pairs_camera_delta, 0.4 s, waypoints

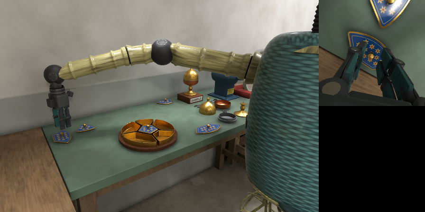R -453 81 1031, 0 94 35, 78 22 -58, 31. Base. Camera 499, -1 -94 -34

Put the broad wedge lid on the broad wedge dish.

position x=+2 y=+40 z=+16 grip=-3 | base forward=+0 left=+0 turn_left=+0.0
